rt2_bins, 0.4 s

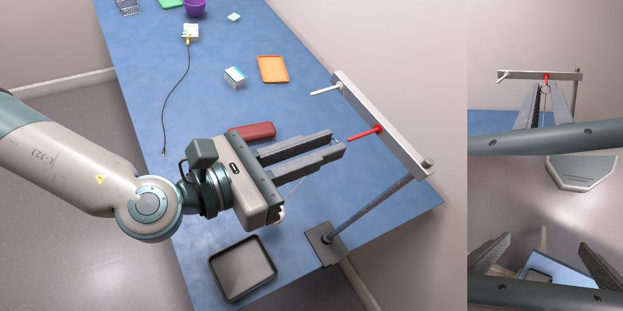R 473 -223 219, 0 0 -100, 0 100 0, 128. L 884 -215 378, 94 -34 -1, -33 -93 18, 19. Camera 613 -263 689, 42 34 -84, 72 -69 7

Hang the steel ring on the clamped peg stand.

0 128 128 128 128 128 128 0 145 120 129 128 128 128 222
